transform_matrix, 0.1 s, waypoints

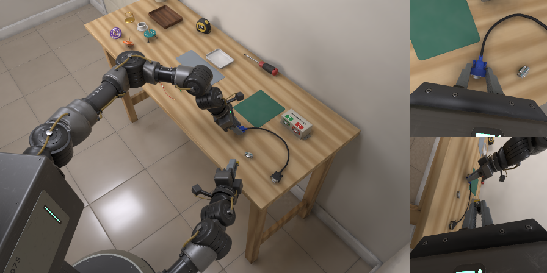R 563 363 133, 12 96 -26, -22 28 93, 12. L 564 600 27, 49 11 -87, 23 -97 1, 33. Camera 606 -215 1049, -13 59 -79, 99 13 -6
right matrix: -0.968 -0.222 0.120 0.563 0.054 0.283 0.958 0.363 -0.247 0.933 -0.261 0.133; gripper: 0.012
left matrix: 0.844 0.226 0.486 0.564 0.198 -0.974 0.108 0.600 0.498 0.006 -0.867 0.027; gripper: 0.033

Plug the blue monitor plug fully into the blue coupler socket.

right matrix: -0.967 -0.223 0.120 0.563 0.054 0.282 0.958 0.362 -0.247 0.933 -0.261 0.133; gripper: 0.000
left matrix: 0.843 0.233 0.485 0.564 0.204 -0.972 0.112 0.597 0.497 0.005 -0.867 0.064; gripper: 0.000
